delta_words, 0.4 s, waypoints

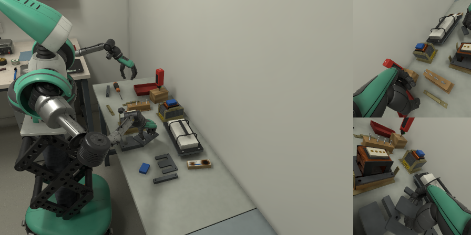R -85 934 1087, 1 100 2, 61 -2 80, 35, tips 15 23 124, 24 73 125, 6 73 125, -10 42 56, -22 41 50. L -233 811 1483, 1 100 0, -100 1 3, 29, tips 15 -25 124, 21 -69 126, 4 -69 125, -12 -70 122, -28 -72 109. Base. Camera 1005, 5 59 80, 100 -8 0

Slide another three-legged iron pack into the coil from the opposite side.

R left 42 up 5 away 50 cw 25 close 15t501519495i499490498m500492497r500500500l501500500 L right 0 open 1t500500500i500500500m500500500r500500500l500500500 B500500500
